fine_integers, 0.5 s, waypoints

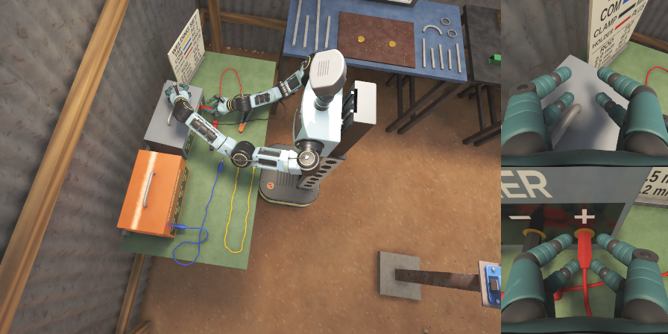R 559 -82 878, 82 -9 -56, -11 -99 1, 28, tips 19 -22 131, 19 22 131, -19 14 130, -19 -14 130. L 697 -63 1028, 39 -76 -52, -89 -46 0, 30, tips 19 23 131, 19 -23 131, -19 -22 131, -19 23 131. Base. Camera 306 642 2204, 0 -31 -95, -99 -14 5
55868,-8155,87768,27253,-1400,14361,2761,1857,-2182,13120,1857,2199,13100,-1857,1430,12997,-1857,-1365,12976,69720,-6349,102846,20248,-12316,11295,2950,1857,2256,13102,1857,-2315,13106,-1857,-2181,13069,-1857,2310,13089,0,0,0

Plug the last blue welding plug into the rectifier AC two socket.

53157,-8980,90536,27585,-477,14479,2596,1857,-2117,13121,1857,2070,13098,-1857,1846,13038,-1857,-1808,12991,62963,1232,103259,18133,-14192,10308,2606,1857,2100,13086,1857,-2141,13096,-1857,-2082,13084,-1857,2136,13079,0,0,0
